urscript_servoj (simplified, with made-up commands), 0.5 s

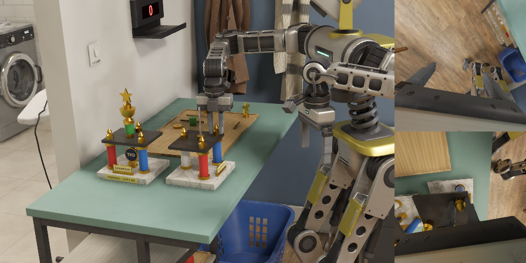R joints 86 37 -92 104 -94 86 -173, 430 -126 146, 0 0 -100, -87 50 0, 23. L joints 120 88 -110 128 97 -97 40, 308 350 230, 0 0 -100, 0 -100 0, 110. Torso joints 419. Base. Camera 937 1616 793, -23 -91 -34, -96 26 -5
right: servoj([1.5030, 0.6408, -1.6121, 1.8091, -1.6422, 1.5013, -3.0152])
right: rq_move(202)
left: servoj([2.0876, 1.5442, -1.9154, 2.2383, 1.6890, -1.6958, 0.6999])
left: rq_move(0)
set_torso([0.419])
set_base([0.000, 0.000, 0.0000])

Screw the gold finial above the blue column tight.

right: servoj([1.4962, 0.6438, -1.6061, 1.8108, -1.6468, 1.5055, -2.8269])
right: rq_move(255)
left: servoj([2.0865, 1.5445, -1.9164, 2.2395, 1.6882, -1.6951, 0.7005])
set_base([0.000, 0.000, 0.0001])
